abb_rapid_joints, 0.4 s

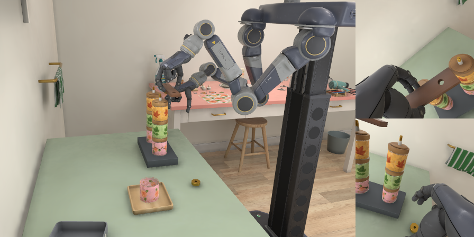R joints 11 -9 -8 122 15 -62 9, 446 -151 946, 24 34 -91, 97 -14 21, 74, tips 15 2 125, 24 91 126, 7 91 125, -10 40 66, -21 39 59. L joints -24 48 4 95 -15 -106 10, 545 59 1091, 0 0 -100, -100 2 0, 31, tips 15 -24 124, 24 -71 125, 6 -71 125, -10 -43 56, -22 -42 51. Torso joints 643. Base. Camera 838 1118 1344, -28 -91 -32, -96 28 3
T_ROB_R: MoveAbsJ [11.3,-8.8,-7.9,121.8,14.6,-62.2,8.6], vmax, fine, tool0;
T_ROB_R: g_MoveTo 74.1;
T_ROB_R: Set_thumb [14.6,1.7,124.7];
T_ROB_R: Set_index [24.1,90.7,125.6];
T_ROB_R: Set_middle [6.7,90.9,125.1];
T_ROB_R: Set_ring [-10.0,40.0,66.1];
T_ROB_R: Set_little [-21.2,39.2,59.3];
T_ROB_L: MoveAbsJ [-24.0,47.9,4.5,95.2,-14.8,-106.5,9.7], vmax, fine, tool0;
T_ROB_L: g_MoveTo 31.5;
T_ROB_L: Set_thumb [15.1,-24.1,124.1];
T_ROB_L: Set_index [23.8,-70.6,125.0];
T_ROB_L: Set_middle [5.8,-70.5,124.7];
T_ROB_L: Set_ring [-9.7,-43.4,55.7];
T_ROB_L: Set_little [-21.7,-41.6,51.2];
Set_torso [642.8];
Set_base [0.0,0.0,0.0];

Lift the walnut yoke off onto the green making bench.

T_ROB_R: MoveAbsJ [6.7,-9.5,-25.9,120.2,-17.3,-54.4,57.3], vmax, fine, tool0;
T_ROB_R: Set_thumb [14.7,1.8,124.7];
T_ROB_R: Set_index [24.1,90.0,125.5];
T_ROB_R: Set_middle [6.6,90.6,125.9];
T_ROB_R: Set_ring [-10.1,40.2,65.6];
T_ROB_R: Set_little [-21.4,39.6,59.0];
T_ROB_L: MoveAbsJ [-16.0,37.4,8.9,110.4,-9.2,-110.1,-0.4], vmax, fine, tool0;
T_ROB_L: g_MoveTo 17.0;
T_ROB_L: Set_thumb [16.2,-37.1,121.1];
T_ROB_L: Set_index [22.5,-64.6,124.0];
T_ROB_L: Set_middle [6.4,-64.4,123.5];
T_ROB_L: Set_ring [-9.9,-43.6,55.5];
T_ROB_L: Set_little [-21.1,-40.7,52.0];
